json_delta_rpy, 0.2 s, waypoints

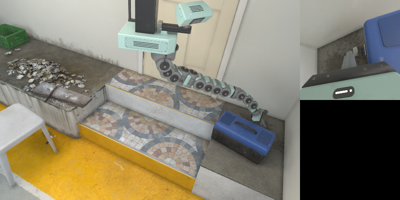R 933 116 568, 63 -3 -77, -33 -92 -23, 0. Base. Camera 228 -1157 1734, -12 76 -64, 98 19 4

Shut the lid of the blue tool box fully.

{"arm": {"position": {"x": -6.6, "y": -9.0, "z": 4.4}, "rotation": {"roll": -0.1, "pitch": 1.6, "yaw": -0.5}}, "base": {"forward": -0.1, "left": 0.0, "turn_left": 0.0}}
